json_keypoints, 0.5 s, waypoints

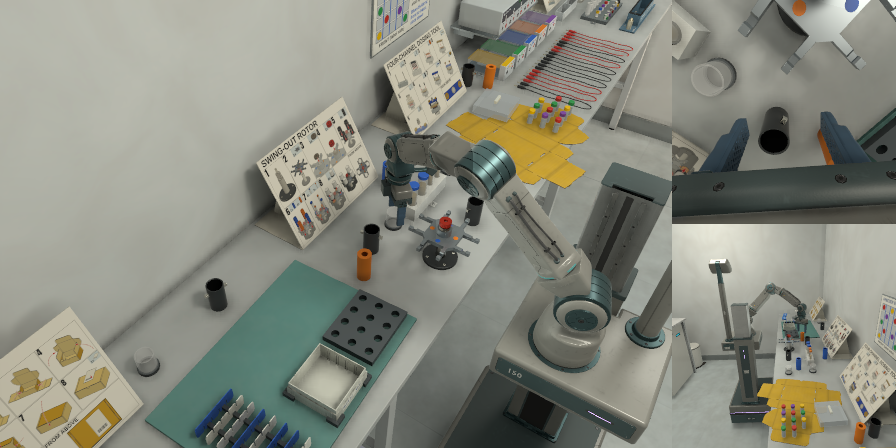R -56 -534 961, -1 0 -100, 69 72 -1, 70. Base. Camera 1043 35 2083, -59 -42 -69, -57 82 -1
{"arm": {"points": [-54.5, -533.6, 1081.2, -87.6, -566.2, 961.7, -25.0, -501.0, 960.8]}, "base": [0.0, 0.0, 0.000]}

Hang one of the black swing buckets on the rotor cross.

{"arm": {"points": [-26.4, -592.4, 1046.5, -41.5, -636.2, 927.0, -14.2, -550.0, 926.1]}}
